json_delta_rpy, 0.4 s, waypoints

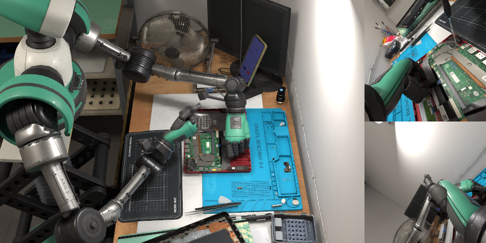R 419 16 217, 9 92 38, 97 -16 17, 0, tips 54 100 77, 23 47 56, 5 45 53, -12 42 47, -29 40 43. L 555 -10 10, 0 1 -100, 6 100 1, 1, tips 18 -35 106, 18 -59 108, 7 -43 74, -10 -40 65, -21 -39 59. Base. Camera 439 -1183 1246, -2 73 -68, 100 -3 -6

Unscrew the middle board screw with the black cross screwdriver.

{"right": {"position": {"x": -13.0, "y": -5.3, "z": -2.6}, "rotation": {"roll": -0.2, "pitch": 0.3, "yaw": 19.0}, "thumb": {"thumb_x": 0.9, "thumb_y": -0.1, "thumb_z": -0.1}, "index": {"index_x": 1.0, "index_y": 1.8, "index_z": -1.9}, "middle": {"middle_x": -0.1, "middle_y": 2.6, "middle_z": -1.0}, "ring": {"ring_x": -0.4, "ring_y": 1.9, "ring_z": -0.9}, "little": {"little_x": 0.4, "little_y": 1.2, "little_z": -0.6}}, "left": {"position": {"x": -0.6, "y": 1.3, "z": -6.1}, "rotation": {"roll": 0.4, "pitch": 0.2, "yaw": 0.1}, "grip": 0.03, "index": {"index_x": -1.0, "index_y": -3.7, "index_z": 3.5}, "middle": {"middle_x": -0.1, "middle_y": -0.4, "middle_z": 0.6}, "ring": {"ring_x": -0.1, "ring_y": -0.1, "ring_z": -0.8}, "little": {"little_x": 0.5, "little_y": 0.1, "little_z": -0.8}}, "base": {"forward": 0.3, "left": 0.0, "turn_left": 0.0}}
